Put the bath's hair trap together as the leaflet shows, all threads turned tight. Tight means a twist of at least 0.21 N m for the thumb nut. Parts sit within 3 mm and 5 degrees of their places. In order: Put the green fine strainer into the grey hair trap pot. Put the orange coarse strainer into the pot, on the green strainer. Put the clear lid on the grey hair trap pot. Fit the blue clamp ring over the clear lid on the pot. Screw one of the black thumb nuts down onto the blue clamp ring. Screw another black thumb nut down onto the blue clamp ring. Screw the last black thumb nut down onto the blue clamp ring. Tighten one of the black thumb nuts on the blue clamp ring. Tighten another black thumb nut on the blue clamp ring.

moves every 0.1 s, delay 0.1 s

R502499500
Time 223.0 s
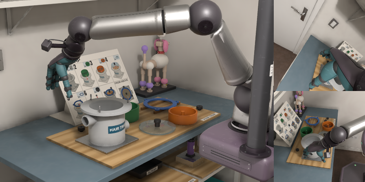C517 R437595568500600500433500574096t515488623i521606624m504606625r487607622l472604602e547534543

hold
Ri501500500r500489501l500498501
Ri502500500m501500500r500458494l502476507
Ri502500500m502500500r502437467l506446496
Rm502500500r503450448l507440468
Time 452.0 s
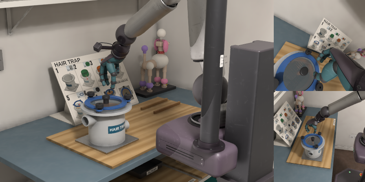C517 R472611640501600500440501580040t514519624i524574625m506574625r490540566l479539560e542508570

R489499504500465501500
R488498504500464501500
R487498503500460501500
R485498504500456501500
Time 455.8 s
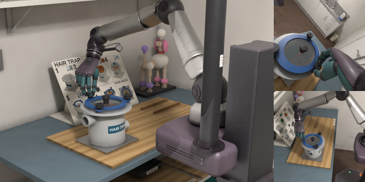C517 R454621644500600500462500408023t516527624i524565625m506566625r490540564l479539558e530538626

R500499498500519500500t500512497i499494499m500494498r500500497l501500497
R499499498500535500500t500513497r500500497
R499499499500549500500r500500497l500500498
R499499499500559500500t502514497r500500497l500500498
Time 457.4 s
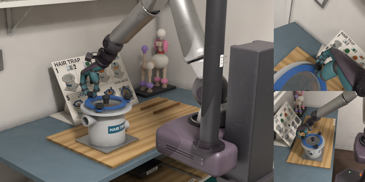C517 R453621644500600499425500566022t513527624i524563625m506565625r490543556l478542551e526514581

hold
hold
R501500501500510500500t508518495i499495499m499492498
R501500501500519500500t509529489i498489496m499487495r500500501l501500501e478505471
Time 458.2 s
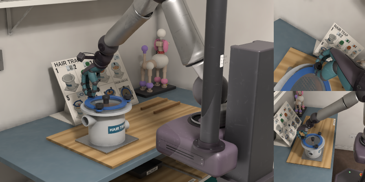C517 R454621644500600499449501586020t513529624i524563625m506564625r490543557l479542552e515517566

R501499501501543499500m500484493
R501499501501543499500
R502499500501544500500
R502499500501544500500t513535485
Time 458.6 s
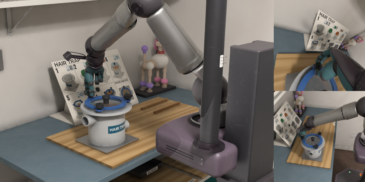C517 R454621644500600499492501600020t512529624i525562625m507564625r490543556l478542551e501528552

R502499500501544500500
R502499500500543499500
R502499500500543499500t516534485i496485494
R501499500500543500500
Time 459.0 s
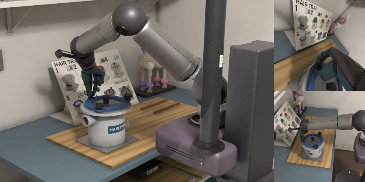C517 R454621644500600500538500592019t510529623i525563625m507564625r490543556l478542551e491540548

R501499500500543500500t518532486m498485493
R501499500500541500500
R501499500500530500500t521532486i497486495
R501499500500518500500
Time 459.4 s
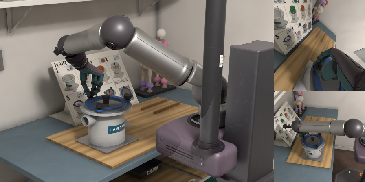C517 R454621644500600500575500566018t508530623i524562625m507564625r490543556l478542551e484549553

hold
hold
hold
Ri496485494
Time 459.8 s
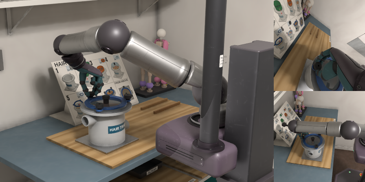C517 R454621644500600501581499559018t508530623i525562625m507564625r490543556l478542551e483550554

Rt512516496i498492498m499492497
Rt500500501i500499500m500499500
Rt500498500i500502500m500502500
Rt501496500i500504500m500504500
Rt504491500i500510500m500509500r500499502l500499501
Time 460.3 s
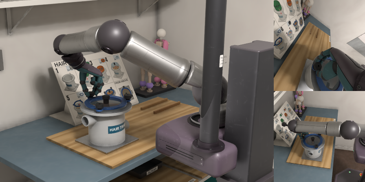C517 R454621644500600500581500558024t507527623i525565625m507567625r490543556l478542551e483550555

Rt507491500i499510500m500510500r500496504l500498505
Rt506495501i499506500m500505500r500499505l500499504
Ri499501500r500499503l501498504
Rm500498500r500501504l501499504
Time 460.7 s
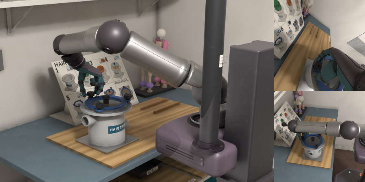C517 R454621644500600500581500558040t514519624i524574625m507575625r490541561l478540555e483550555

Rt501501500l501499504
Rr499501503
Rr500500502
Rl500500501
Rr500499501
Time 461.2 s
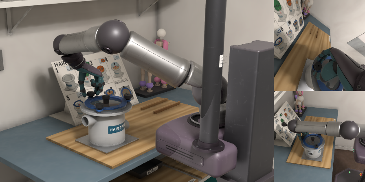C517 R454621644500600500581500558038t515520624i524573625m507573625r490541565l479539560e483550555

R502498500t500499500i500501500m500501500r500499501
R502493500500499500500
R502487500500495500500
R501479499500486500500
R501474498500474501500
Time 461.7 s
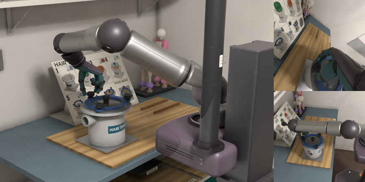C517 R454618644500600500578500562040t514519624i524574625m507574625r490540566l479539560e484548554

R503474494500460500500
R505479490500449500500
R507487483500442500500
R508494478500439500500
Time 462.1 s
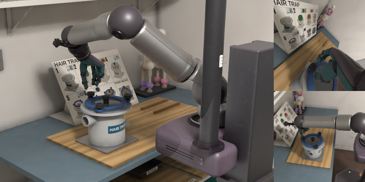C517 R455611642500600500540500592040t514519624i524574625m507574625r490540566l479539560e496534547

R509498474500437500500
R510499473500437500500
R510500473500438501500
R509500474500439501500
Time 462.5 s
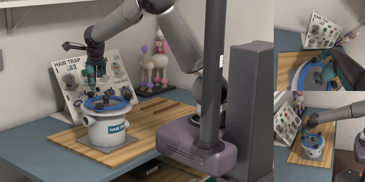C517 R457611634501600499472501596040t514519624i524574625m507574625r490540566l479539560e519516550

R508499476500445501500
R507497479501452501500
R506496482501458501500
R506497484501461501500
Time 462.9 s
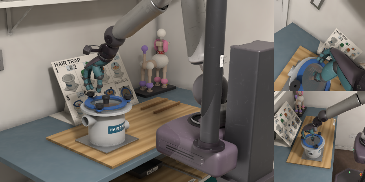C517 R459611626501600499425501566040t514519624i524574625m507574625r490540566l479539560e538508565

R506498485500462501500
R506498485500462501500
R506498483500459501500
R507498479500451501500
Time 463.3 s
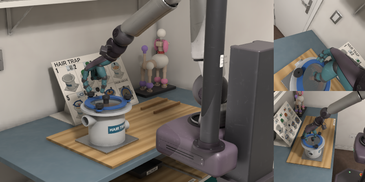C517 R461611622501600500405501530040t514519624i524574625m507574625r490540566l479539560e545507572

R507498476499444501500
R508498474499439501500
R508499475499437501500e482507523
R508502476499436501500
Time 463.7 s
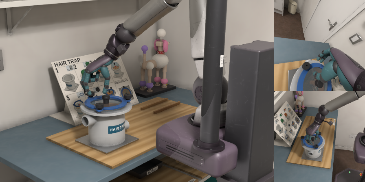C517 R463610614501600500405501469040t514519624i524574625m507574625r490540566l479539560e543509578

R508507480499438501500
R506513486499444500500
R505519492499453500500
R504522496500467499500
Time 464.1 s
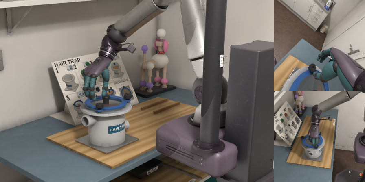C517 R465613608500600500442500419040t514519624i524574625m507574625r490540566l479539560e535513587

R503522498500480500500
R502517499
R502512499
hold
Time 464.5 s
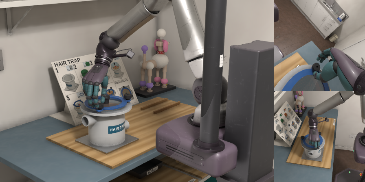C517 R465620608500600500457500410040t514519624i524574625m507574625r490540566l479539560e530516592

R502503500
hold
hold
hold
Rt501509500i500491500m500495500
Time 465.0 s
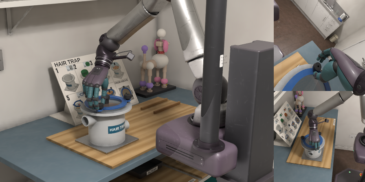C517 R465620608500600500457500410040t514519624i524574625m507574625r490540566l479539560e530516592

Rt501510500i500490500
Rt500505500i500495500m500495500
Rt500498500i500497500m500495500
Rm500495500
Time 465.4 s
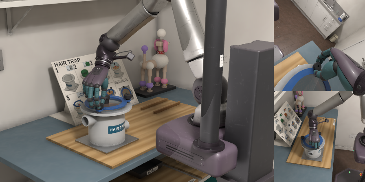C517 R465620608500600500457500410027t515525625i524566625m507569625r490540566l479539560e530516592

Rt500505499m500499499
Rt501512498i499495499m499498499r500500498l500500498
Rt501517496i499493498m499496498r500500497l501500497
R501499500500503500500
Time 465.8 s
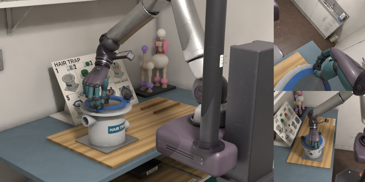C517 R465620608500600500457500410023t515527624i524564625m506564624r490540564l479539558e530516592

R501499500500510499500i499492498m500496499r500500497l501501497
R501499500500522499500r500500497
R501499500500539500500l500500498
R501500500500553500500r500500497l500500498
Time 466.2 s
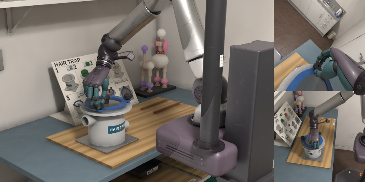C517 R465621608501600500440500420021t513527624i524564625m506563624r490540561l479540555e532514590

R501499500500562500500
R501500500500565500500t504515497r500501497l500501498
R501500500500567500500
R502499500501562500500
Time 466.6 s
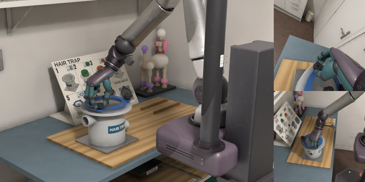C517 R465621609501600499403501476021t513527624i524563625m506563624r491541557l479540553e541509579

R502499500501550500500t505514496i498493498m500498499r499501499l500501499
R502500500501537501500t505512497i498494498
R501500500501529501500t505511497m500498499r499501499l500501499
R501500500501525500500i499492498r500501499
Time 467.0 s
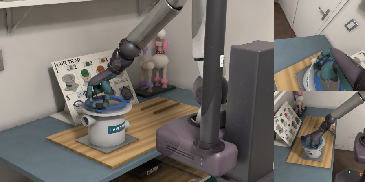C517 R466621609501600499403501525022t514528624i524565626m506564624r490542557l478541552e546507571

R501500500501523500500t503509498i499493498m500499500
R500500500500522500500t503510498i499492498m500498500
R500500500500522500500t503512497i498491497m500497499
R500500500500522500500t504514496m500496498r500501500
